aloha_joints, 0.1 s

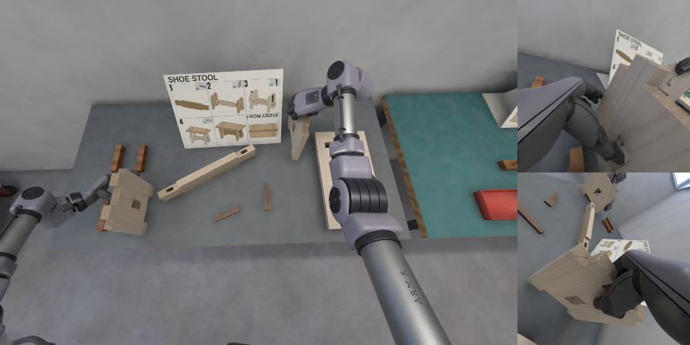R joints 57 -7 43 35 -86 -101, 690 -87 200, 33 7 -94, -21 98 0, 18, tips 15 28 124, 22 61 126, 5 62 125, -12 61 122, -31 61 109. L joints -14 59 71 138 -54 -31, 379 480 104, 8 -83 -55, -99 -11 1, 96, tips 15 10 124, 26 -103 125, 5 -106 125, -16 -104 122, -39 -98 105. Torso joints 524. Base. Camera 215 6 831, 36 4 -93, 11 -99 0
[-0.239, 1.029, 1.240, 2.403, -0.939, -0.536, 1.00, 0.015, 0.010, 0.124, 0.026, -0.103, 0.125, 0.005, -0.106, 0.125, -0.016, -0.104, 0.122, -0.039, -0.098, 0.105, 0.987, -0.119, 0.758, 0.619, -1.508, -1.766, 0.19, 0.015, 0.028, 0.124, 0.022, 0.061, 0.126, 0.005, 0.062, 0.125, -0.012, 0.061, 0.122, -0.031, 0.061, 0.109, 0.524, 0.000, 0.000, 0.000]

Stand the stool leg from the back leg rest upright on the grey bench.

[-0.198, 1.031, 1.161, 2.402, -1.005, -0.553, 1.00, 0.015, 0.011, 0.123, 0.025, -0.104, 0.124, 0.005, -0.105, 0.125, -0.016, -0.104, 0.122, -0.039, -0.101, 0.104, 0.990, -0.119, 0.759, 0.619, -1.510, -1.765, 0.04, 0.017, 0.060, 0.111, 0.021, 0.043, 0.118, 0.005, 0.053, 0.122, -0.012, 0.056, 0.120, -0.034, 0.060, 0.109, 0.524, 0.000, 0.000, 0.000]
